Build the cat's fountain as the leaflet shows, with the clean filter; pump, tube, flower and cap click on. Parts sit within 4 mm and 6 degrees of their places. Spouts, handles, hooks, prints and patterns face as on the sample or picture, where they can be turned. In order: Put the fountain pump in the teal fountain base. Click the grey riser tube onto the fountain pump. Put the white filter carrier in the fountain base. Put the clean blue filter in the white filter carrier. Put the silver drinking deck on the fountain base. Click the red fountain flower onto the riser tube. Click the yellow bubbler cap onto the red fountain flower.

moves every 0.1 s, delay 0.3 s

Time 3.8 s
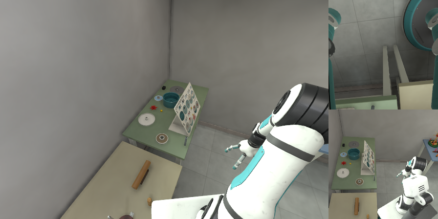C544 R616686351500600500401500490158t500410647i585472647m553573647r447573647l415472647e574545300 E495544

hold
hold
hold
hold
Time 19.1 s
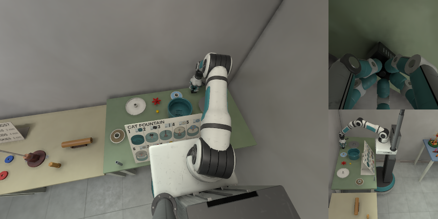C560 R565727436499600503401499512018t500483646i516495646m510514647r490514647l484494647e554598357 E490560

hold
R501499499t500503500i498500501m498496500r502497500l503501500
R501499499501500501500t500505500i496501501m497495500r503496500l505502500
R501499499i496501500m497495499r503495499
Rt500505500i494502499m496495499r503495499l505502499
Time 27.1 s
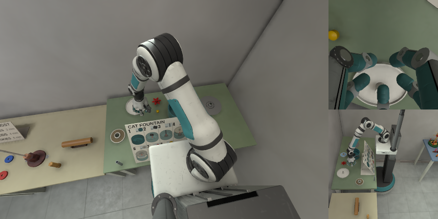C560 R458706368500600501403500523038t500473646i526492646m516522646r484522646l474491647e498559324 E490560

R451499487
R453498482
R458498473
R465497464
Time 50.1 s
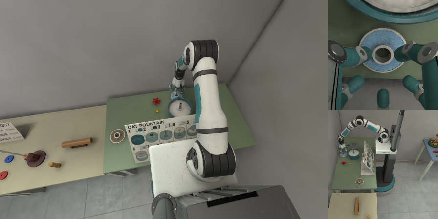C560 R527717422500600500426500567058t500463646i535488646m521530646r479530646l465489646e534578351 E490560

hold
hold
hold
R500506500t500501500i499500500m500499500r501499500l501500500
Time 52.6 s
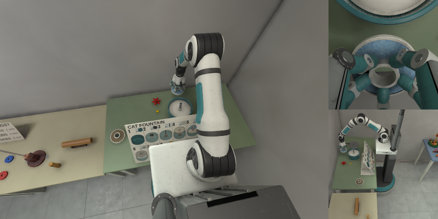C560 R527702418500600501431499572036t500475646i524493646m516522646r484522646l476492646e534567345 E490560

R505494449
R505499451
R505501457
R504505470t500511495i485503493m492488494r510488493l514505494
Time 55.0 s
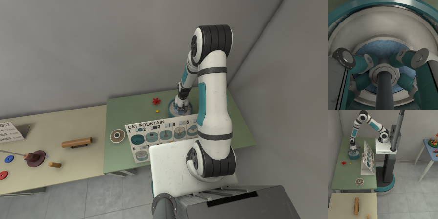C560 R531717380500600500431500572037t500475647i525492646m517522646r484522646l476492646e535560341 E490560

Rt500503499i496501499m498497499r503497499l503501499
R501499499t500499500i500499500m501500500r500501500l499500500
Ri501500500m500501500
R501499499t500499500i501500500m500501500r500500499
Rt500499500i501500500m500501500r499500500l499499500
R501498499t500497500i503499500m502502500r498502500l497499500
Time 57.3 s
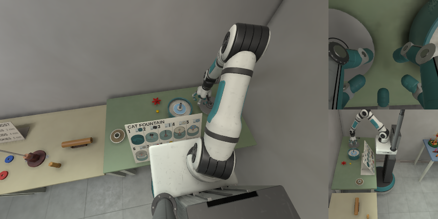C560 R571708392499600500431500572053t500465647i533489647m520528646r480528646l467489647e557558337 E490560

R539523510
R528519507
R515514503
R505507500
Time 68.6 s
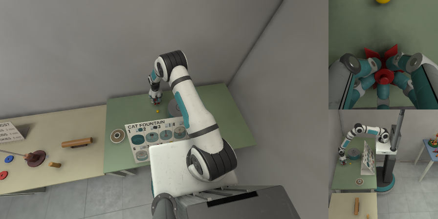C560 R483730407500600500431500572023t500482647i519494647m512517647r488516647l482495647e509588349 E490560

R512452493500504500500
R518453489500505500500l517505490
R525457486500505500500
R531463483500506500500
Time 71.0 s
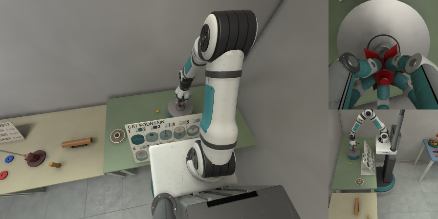C560 R531694381500600501456500590021t500483646i518494646m512516646r489515646l483495646e536545325 E490560

R501512498
R501514497
R501514497
hold
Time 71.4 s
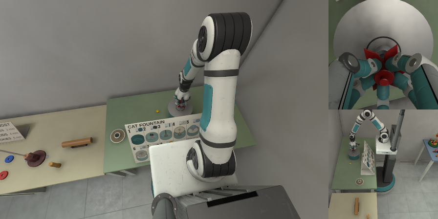C560 R531698381500600501457499590021t500483645i517494646m512516645r489515645l483495646e536548328 E490560

R501509498
R501504499
R501500499
R501497499
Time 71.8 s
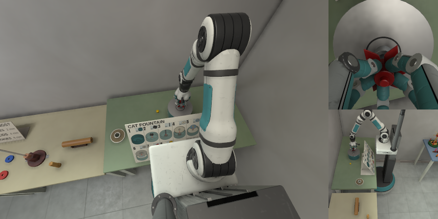C560 R531698381500600501457499590021t500483645i517495645m512516645r488515645l483495645e536548330 E490560

R501496499
hold
hold
R501498500t500506497i491503495m495493496r505493496l509503495
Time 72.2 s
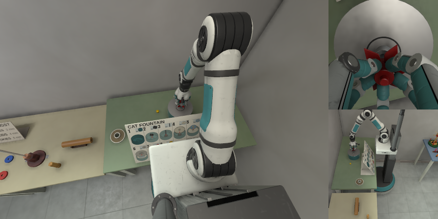C560 R531697380500600500457500590021t500483645i518494646m512516645r488516645l483495646e536547328 E490560

R501499500t500500499i499500500m500499500r500499500l501500500
Rt500499500i501500500m500501500r500501500l499500500
Rm500501500r500501500
Rt500500499i500500499m500501499r500501499l499500499
R501498499t500499499i501500499r499501499
R501491499t500495500i505499500m503504500r497503500l495498500
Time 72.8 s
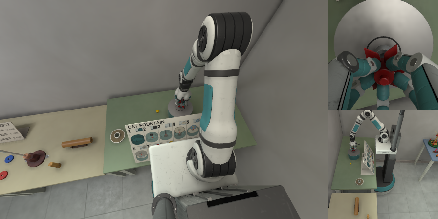C560 R531697381500600501457500590025t500481646i519494647m513517646r488517646l481494647e536547328 E490560

R499483499t500492501i507498500m504505501r496505501l493498501
R491473500t500494501r497504501
R480469500i503499501m501502501
R467485501l499499500
R457507502
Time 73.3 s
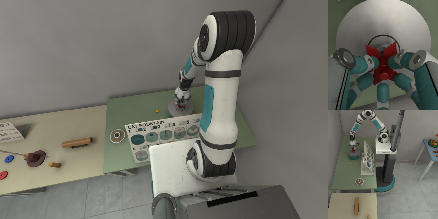C560 R531694381500600501457499590033t500476646i523493646m515520646r485520646l477493646e536545325 E490560

R455523503
R458529503500500501500
R461533502
R463534501
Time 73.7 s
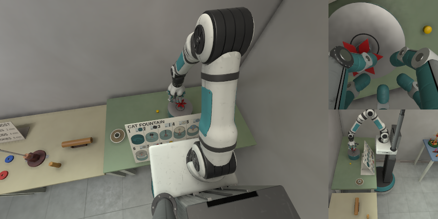C560 R517688382501600501457500590038t500473646i527492647m516523647r484522646l474492647e530543322 E490560

R466537501
R469539501
R476542500
R484542500
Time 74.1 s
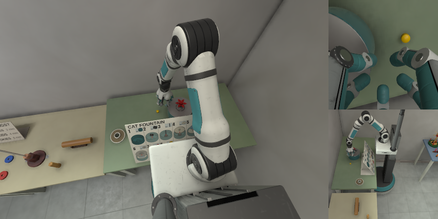C560 R499702383501600500457500590038t500473646i527492647m516523647r484522646l474492647e519554331 E490560

R493533500
R499521499
R501509499
hold
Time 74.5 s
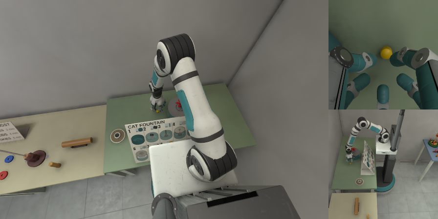C560 R487721383500600500457500590038t500473646i527492647m516523647r484522646l474492647e509569339 E490560

hold
R501507499t500501501i497501500m499498500l502501500
R501515499t500504501i494502500m497496500r503497501l505502500
R500518499t500505500m497496500r503497500
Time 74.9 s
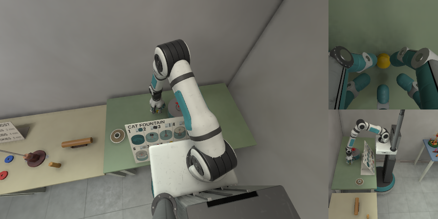C560 R487727383500600501457500590038t500473646i527492647m516523647r484522646l474492647e508573341 E490560

R500516499t500506499i494502499m497495500r503496500l505502500
R501508499t500506500i494502500m497495500r503495500l505502500
R501502499t500505500i494502500m497495500r503496500l505502500
Rt500505500i495501500m496495500r503496500l506502500
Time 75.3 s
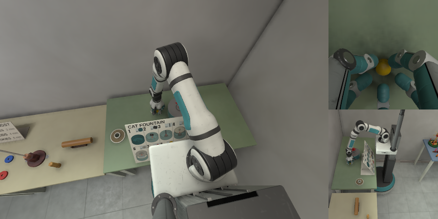C560 R487732383500600500457500590032t500476647i522493647m514520647r485520647l478493647e506578343 E490560

Rt500505500i494502500m496495500r503495500l506502500
Rt500501500i499500499m499499499r503495500l501500499
Rt500503498i494502496m496495496r503496497l506502496
R501498499t500508495i487504492m492490492r507491493l513504492
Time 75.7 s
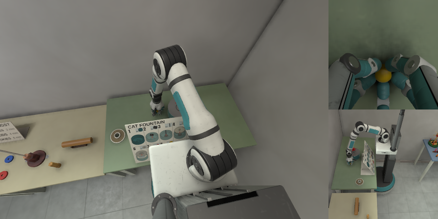C560 R486735383500600501457499590021t500482647i517495648m511515647r489516647l482495647e506580344 E490560

R501491499t500512493i482506490m489485490r510487490l518506490
R502481499t500512493i482506489m489485490r510487490l519506489
R503467499
R505455500m489486490
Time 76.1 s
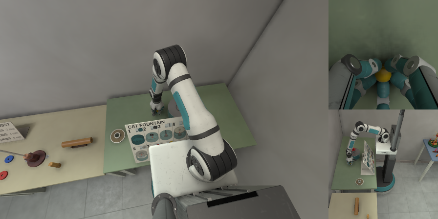C560 R486735383500600501457500590018t500484647i516495647m510513647r490514647l483495647e506579344 E490560

R509449499
R514449498i483505490
R522452498
R529456498
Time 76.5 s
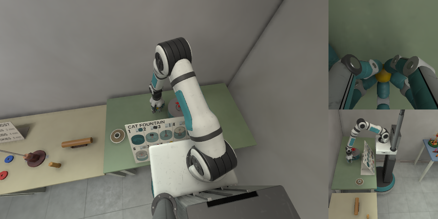C560 R487721383500600501457499590016t500484646i515495647m510513647r490514646l484495647e509569339 E490560

R537463497
R544471496
R549478496
R550482496
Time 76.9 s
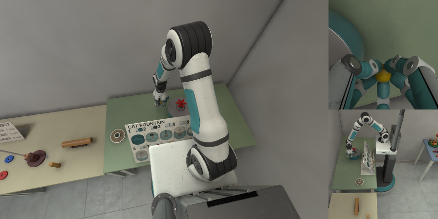C560 R496700383500600501457499590016t500484646i515495647m510513647r490514646l484495647e518553329 E490560

R548486496
R543490497
R531498497
R518504498
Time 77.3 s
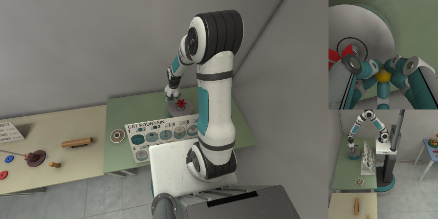C560 R516690381499600501457499590016t500484646i515495647m510513647r490514646l484495647e530544323 E490560

R508504499
hold
R501499499
Rm488487490r509487491l518504489
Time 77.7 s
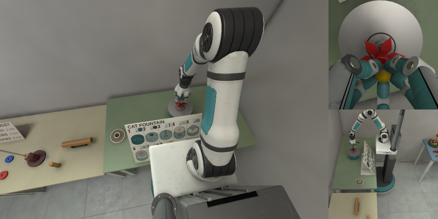C560 R530689380499600500457499590016t500484646i515495647m510513647r490514646l484495647e536543322 E490560

hold
R501502500
R500505500
R500506500
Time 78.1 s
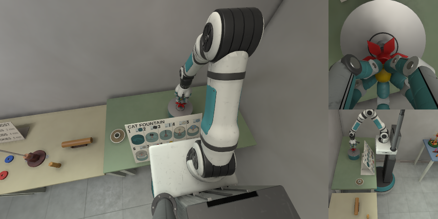C560 R531689380500600501457499590016t500484646i515495647m510513647r490514646l484495647e537543322 E490560

R501507499
R501510498
R501511498
R501512498
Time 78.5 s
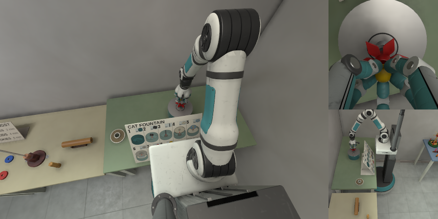C560 R530691381500600501457500590016t500484646i515495647m510513647r490514646l484495647e536544323 E490560

R501515497m489485490r510487491l518506490
R501515497
hold
R501510498
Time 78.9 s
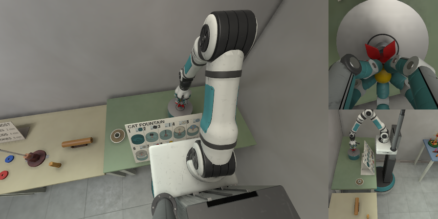C560 R530693382500600501457499590016t500484646i515496646m510513646r490514646l484495646e536545326 E490560

R501505498
R501501499
R501497499
R501497500
hold
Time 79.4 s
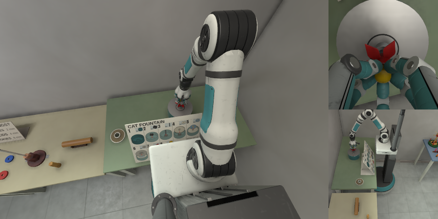C560 R530693381500600501457499590016t500484646i515496646m510513646r490514646l484495646e536545326 E490560

hold
R501499499t500509496i487504493m491489493r508490494l514504493
Rt500503499i495501498m497496498r503497498l505502498
Rt500499500i501500500m501500500r500500499l499500500
R501500499r500500499
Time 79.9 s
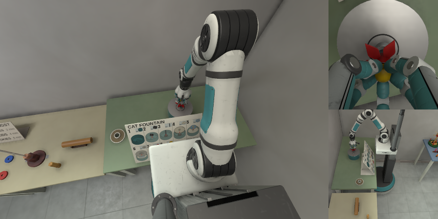C560 R530693381500600500457500590017t500484646i515495647m510513647r490514646l484495647e536545325 E490560

Rt500499499m500500499r500500499
R501499499i500500499m500501499r499501499l499500499
R501494499t500497500i503499500m501502500r498502500l497499500
R501487499t500493500i508497499m504507499r496505500l493498499
R501475499t500490501i510496500m506508500r495508501l491497500
R501465499t500489501i511496500m507510500r494510501l490496500
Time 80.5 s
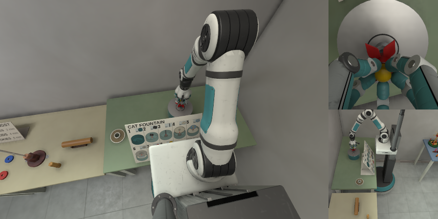C560 R531692381500600500457500590021t500482646i517495647m511515647r488515646l482494647e536545324 E490560

R501461499t500492500i509497500r495508500l492497500
R501463499t500495500m503505500r497504500
R501472499
R501483499
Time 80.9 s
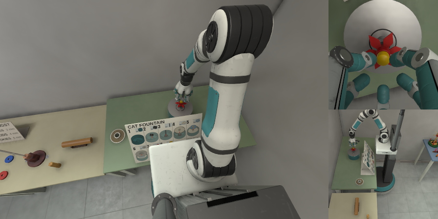C560 R531680381500600501457499590043t500470647i527491647m517523646r483524647l472491647e537540317 E490560

R501492500
hold
hold
hold
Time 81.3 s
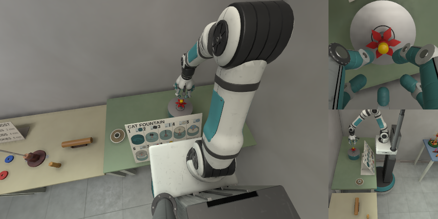C560 R531670381500600501457499590049t500467647i531490646m519527646r481526646l469490646e538535309 E490560

hold
hold
hold
hold
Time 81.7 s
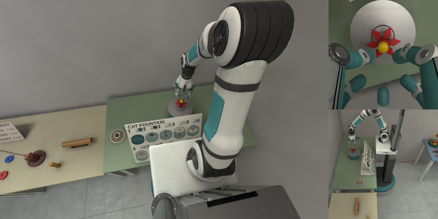C560 R531670381500600501457499590049t500467647i531490646m519527646r481526646l469490646e538535309 E490560

hold
hold
hold
hold
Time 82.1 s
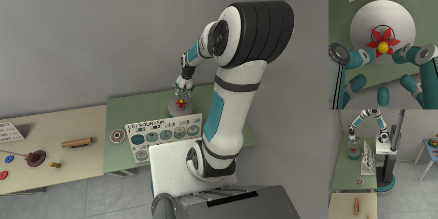C560 R531670381500600501457499590049t500467647i531490646m519527646r481526646l469490646e538535309 E490560

done
